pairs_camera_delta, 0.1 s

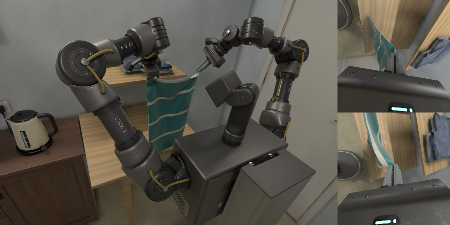R 153 -215 902, -59 53 61, -36 -85 38, 3. L -85 -144 802, -8 46 89, -37 -84 40, 3. Base. Camera 1623, 7 -84 -54

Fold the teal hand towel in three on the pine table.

R: position x=+17 y=+16 z=-30 rotation rx=-1.5 ry=+0.3 rz=-0.6 grip=-3 | L: position x=+15 y=-1 z=-41 rotation rx=-1.3 ry=-0.9 rz=+0.3 grip=-1 | base forward=+0 left=+0 turn_left=+0.0
